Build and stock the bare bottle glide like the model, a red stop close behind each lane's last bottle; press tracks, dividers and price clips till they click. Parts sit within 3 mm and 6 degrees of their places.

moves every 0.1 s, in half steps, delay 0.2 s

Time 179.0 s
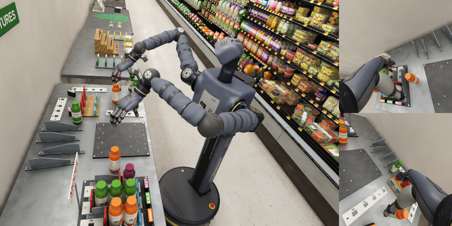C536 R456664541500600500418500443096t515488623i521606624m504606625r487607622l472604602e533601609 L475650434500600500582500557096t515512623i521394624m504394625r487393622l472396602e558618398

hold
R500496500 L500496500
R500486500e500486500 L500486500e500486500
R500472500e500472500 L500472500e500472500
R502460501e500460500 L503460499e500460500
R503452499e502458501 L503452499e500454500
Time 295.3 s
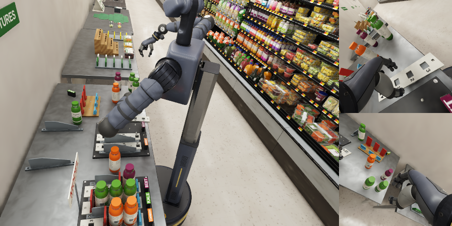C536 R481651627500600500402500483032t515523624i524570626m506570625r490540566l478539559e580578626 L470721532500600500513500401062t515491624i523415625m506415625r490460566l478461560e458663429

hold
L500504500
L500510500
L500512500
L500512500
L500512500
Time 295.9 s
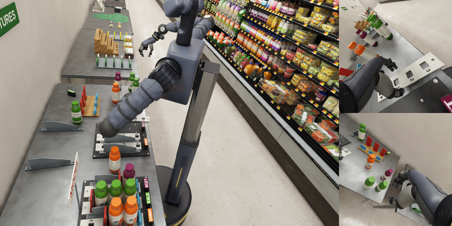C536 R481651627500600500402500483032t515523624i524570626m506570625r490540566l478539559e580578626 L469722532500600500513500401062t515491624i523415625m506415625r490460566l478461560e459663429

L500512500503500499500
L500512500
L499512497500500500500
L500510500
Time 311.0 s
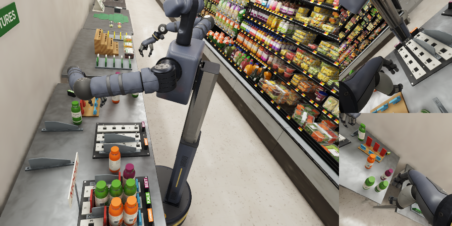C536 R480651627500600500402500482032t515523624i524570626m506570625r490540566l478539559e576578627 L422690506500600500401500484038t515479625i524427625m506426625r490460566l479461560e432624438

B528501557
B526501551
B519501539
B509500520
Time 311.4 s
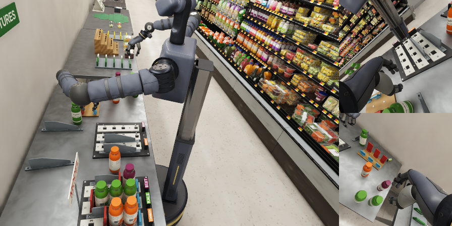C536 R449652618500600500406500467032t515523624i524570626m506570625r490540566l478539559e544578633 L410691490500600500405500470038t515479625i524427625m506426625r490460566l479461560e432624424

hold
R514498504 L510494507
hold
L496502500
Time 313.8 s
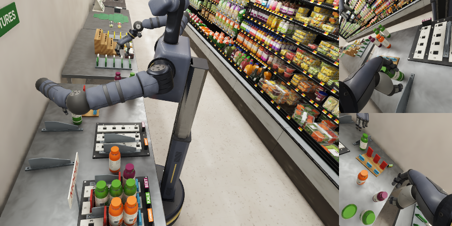C536 R441651613500600500407500462032t515523624i524570626m506570625r490540566l478540559e537578633 L391692486500600500453500412038t515479625i524427625m506426625r490460566l479461560e434626417

L452526498499462502500
L455528497500462500500
L460530497502462501500e502508505
L468534499501462503500
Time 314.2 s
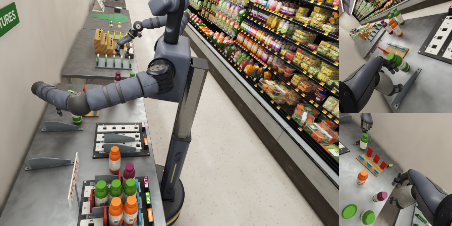C536 R441651613500600500407500462032t515523624i524570626m506570625r490540566l478540559e537578633 L381696485500600500481500402038t515479625i524427625m506426625r490460566l479461560e434628419

L478534499499464502500
L486534498500466500500
L492526499500474500500
L498518499500482500500
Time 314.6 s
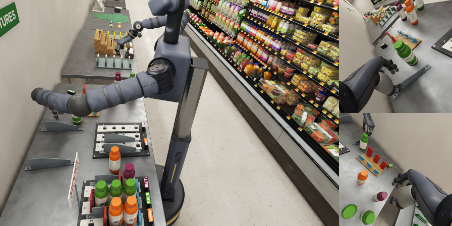C536 R441651613500600500407500462032t515523624i524570626m506570625r490540566l478540559e537578633 L374703485500600500508500400038t515479625i524427625m506426625r490460566l479461560e435631419

L499510502499490502500
L500504500
hold
hold
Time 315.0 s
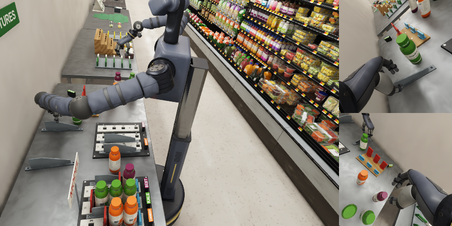C536 R441651613500600500407500462032t515523624i524570626m506570625r490540566l478540559e537578633 L374707485500600500520500402038t515479625i524427625m506426625r490460566l479461560e436632418

L500500500
hold
L500502500t500497500i500503500m500503500
L500520500t500494500i500505500m500505500
L500546500501498498500i500505500m500505500
L500552500t500495500i500505500m500505500
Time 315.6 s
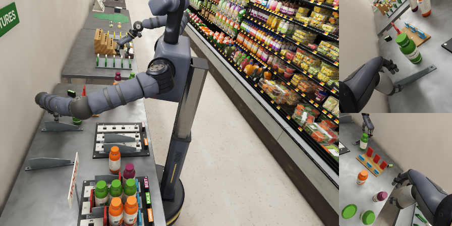C536 R441651613500600500407500462032t515523624i524570626m506570625r490540566l478540559e537578633 L373708485500600500520500402033t515477625i524429625m506429625r490460566l479461560e436633418

L500542500t500495500i500505500m500505500
L500522500t500495500i500505500m500505500
Lt500495500i500505500m500505500
Lt500495500i500506500m500505500
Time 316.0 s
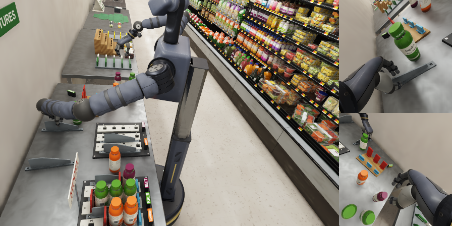C536 R441651613500600500407500462032t515523624i524570626m506570625r490540566l478539559e537578633 L373717485501600500521500402020t515471625i524435626m506435626r490460566l479461560e437638423

Lt500495500i500506500m500505500
L500500500t499495500i500506500m500506500
Lt499495500i500506500m500506500
Lt500495500i500506500m500506500
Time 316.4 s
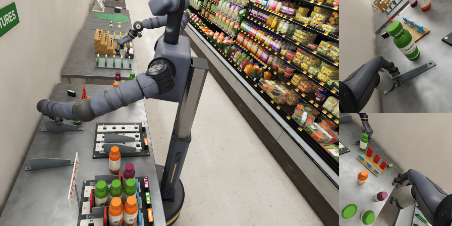C536 R441651613500600500407500462032t515523624i524570626m506570625r490540566l478539559e537578633 L374717485501600500521500402008t515465625i524442626m506442626r490460566l479461560e437638423

Lt500494500i500506500m500506500
Lt500496499i499502499m500502499
Lt501489496i498505497m500504497r500500498l500499498
Lt502482492i498508496m499507495r500500497l500500497
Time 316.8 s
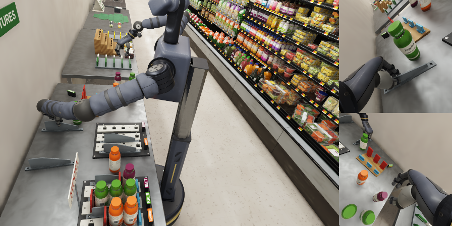C536 R441651614500600500407500462032t515523624i524570626m506570625r490540566l478540559e537578633 L373717485500600500521500402001t515462626i524447627m506446626r490460566l479461560e437638423

Lt503480491i498509495m499508495
Lt502480492i498510496m499509496r500500497l501500497
Lr500500497
Ll501499498
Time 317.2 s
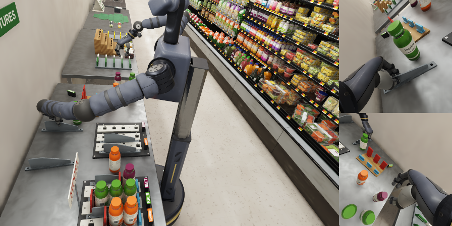C536 R441651613500600500407500462032t515523624i524570626m506570625r490540566l478540559e537578633 L373717485501600500521500402000t515460624i524447626m506446625r491460563l479461556e437638423

L500478500r499500497l500500498e497480488
L502452501e494466473
L513424501i497510496r500499497l500500498e495452456
L531410505500498500500e501444444
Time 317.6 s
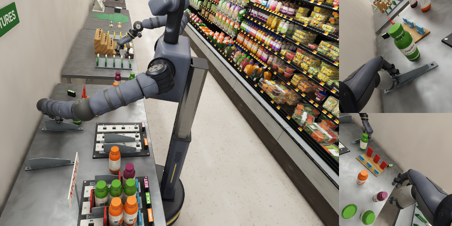C536 R441651614500600500407500462032t515523624i524570626m506570625r490540566l478539559e537578633 L374712485500600500521500402000t515460624i524447626m506446626r490460559l479461554e436634420

L553410509e510438434
L573422513500496500500t503481493r499499498l500499499e512442440
L585438516500496500500e516446446
L591448521501494498500e516452455
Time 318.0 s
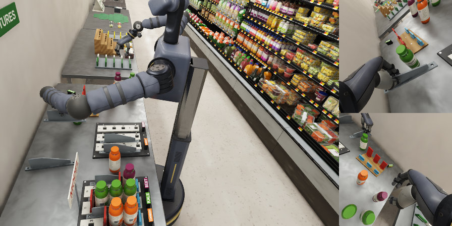C536 R441651613500600500407500462032t515523624i524570626m506570625r490540566l478540559e537578633 L384695487500600500523500403000t515460624i524447626m506446625r490459557l479460552e437622407

L598460526501494498500r500498499l500499499e513460466
L599472533501494498500e507468479
L600486541501492498500e503488493
L599498544501492498500e499504502
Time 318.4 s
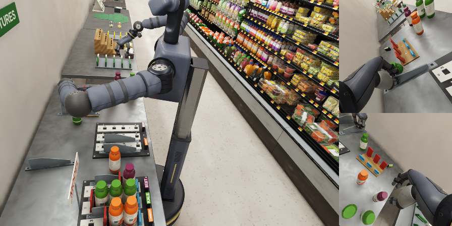C536 R441651613500600500407500462032t515523624i524570626m506570625r490540566l478540559e537578633 L404686492499600500527500404000t515460624i524447626m506446626r490457556l478459551e440613400

L599508544
L598518542
L597524537501502498500
L598528531500506500500
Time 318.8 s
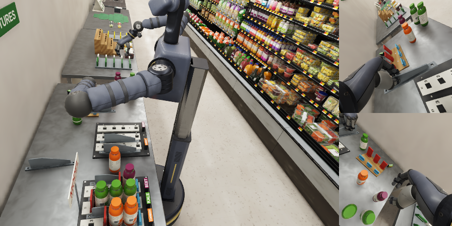C536 R441651613500600500407500462032t515523624i524570626m506570625r490540566l478540559e537578633 L425687502500600500530500405000t515460624i524447626m506446626r490457556l478459551e440617401

L598536526500510500500
L592546519500512500500
L575560514500510500500e513558521
L554570511500508500500e514554517
